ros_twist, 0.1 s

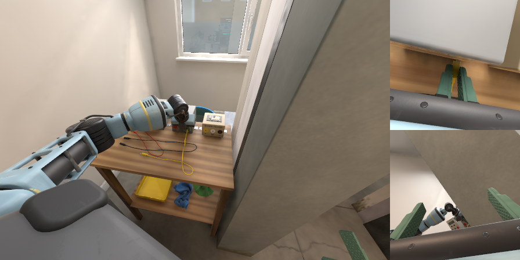R 350 -165 202, 69 55 47, 72 -56 -41, 110. L 674 342 49, 39 5 -92, 29 -95 8, 11. Base. Head 28 39. Camera 195 40 505, 69 36 -63, 47 -88 0

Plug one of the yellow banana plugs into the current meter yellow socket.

right_twist: {linear: {x: 0.000, y: 0.000, z: 0.000}, angular: {x: 0.00, y: 0.00, z: 0.00}}
right_gripper: {position: 0.110}
left_twist: {linear: {x: 0.024, y: 0.005, z: -0.003}, angular: {x: -0.01, y: 0.03, z: 0.03}}
left_gripper: {position: 0.000}
cmd_vel: {linear: {x: -0.003, y: -0.001}, angular: {z: 0.00}}
head: {pan: 0.00, tilt: 0.00}
